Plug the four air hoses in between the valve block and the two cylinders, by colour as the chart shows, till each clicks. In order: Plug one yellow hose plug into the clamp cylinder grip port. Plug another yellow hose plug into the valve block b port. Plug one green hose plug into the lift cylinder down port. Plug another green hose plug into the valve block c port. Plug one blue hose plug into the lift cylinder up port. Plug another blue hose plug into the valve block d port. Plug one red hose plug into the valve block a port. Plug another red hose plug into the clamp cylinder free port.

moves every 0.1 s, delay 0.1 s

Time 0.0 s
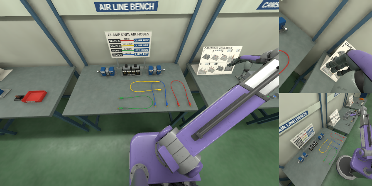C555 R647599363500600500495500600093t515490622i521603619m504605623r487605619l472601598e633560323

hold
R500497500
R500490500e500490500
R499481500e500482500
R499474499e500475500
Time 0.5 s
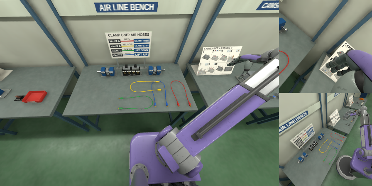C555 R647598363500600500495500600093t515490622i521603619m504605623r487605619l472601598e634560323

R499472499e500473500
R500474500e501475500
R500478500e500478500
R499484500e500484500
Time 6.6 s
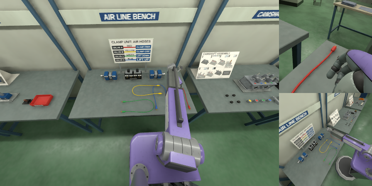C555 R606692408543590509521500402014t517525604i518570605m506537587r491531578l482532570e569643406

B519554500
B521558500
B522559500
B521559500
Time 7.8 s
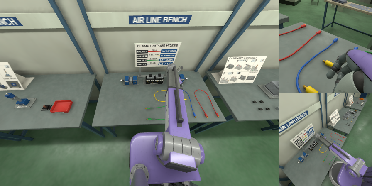C555 R607691408544590509520500402014t517525604i518570605m506537587r491531578l482532570e572643405

hold
hold
R502502498
R506505496500501500500
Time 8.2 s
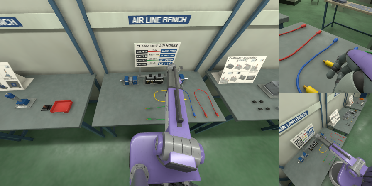C555 R606691408543590509520500402014t517525604i518570605m506537587r491531578l482532570e570643406

R510511494500502500500
R514516492500502500500
R515523492500502500500
R513527493500502500500
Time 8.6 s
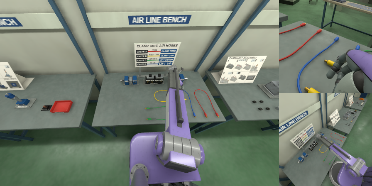C555 R610696406544590508519500402014t517525604i518570605m506537587r491531578l482532570e574647405

R507528495
R503525497
R501518498
R500511499
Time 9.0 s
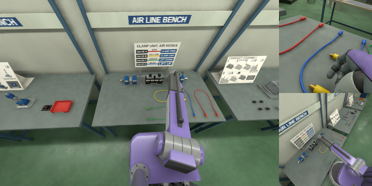C555 R613707404544590507517500401014t517525604i518570605m506537587r491531578l482532570e577657404

R500506497
R500502495
R500500492
R500500490
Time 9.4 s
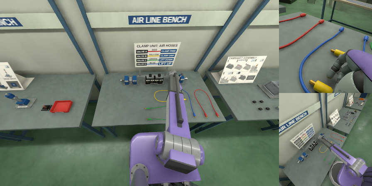C555 R613710403544590507517500401014t517525604i518570605m506537587r491531578l482532570e577660403

R500502492
R501503496
R501503499
R500501499
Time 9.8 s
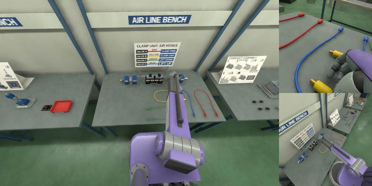C555 R613711401544590507517500401014t517525604i518570605m506537587r491531578l482532570e577661401

hold
hold
hold
R500499503t500503500i500496500
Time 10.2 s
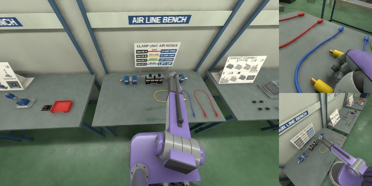C555 R613712401544590507517500401014t517525604i518570605m506537587r491531578l482532570e577661401

R500499506t500505500i500495499
R500499505
Ri500495499
Rt500501501i500496500
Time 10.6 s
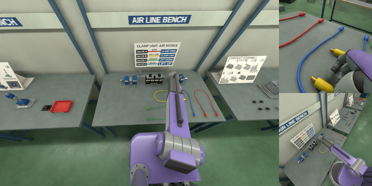C555 R613712402544590507517500401007t517529603i518566605m506537587r491531578l482532570e577661402

Rt500501501i500496500
Rt500503500i501496499
Rt500504500i501495499
Rt500504500i501495499
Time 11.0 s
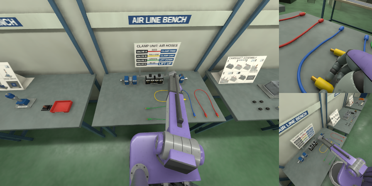C555 R613712402544590507517500401003t517531604i518562605m506537587r491531578l482532570e577661402

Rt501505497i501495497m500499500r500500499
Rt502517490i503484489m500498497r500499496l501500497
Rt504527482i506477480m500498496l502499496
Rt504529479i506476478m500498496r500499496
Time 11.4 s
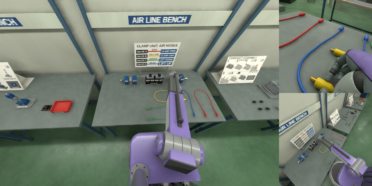C555 R613712402544590507517500401000t518533604i519558603m506536586r491531578l482532570e577661402

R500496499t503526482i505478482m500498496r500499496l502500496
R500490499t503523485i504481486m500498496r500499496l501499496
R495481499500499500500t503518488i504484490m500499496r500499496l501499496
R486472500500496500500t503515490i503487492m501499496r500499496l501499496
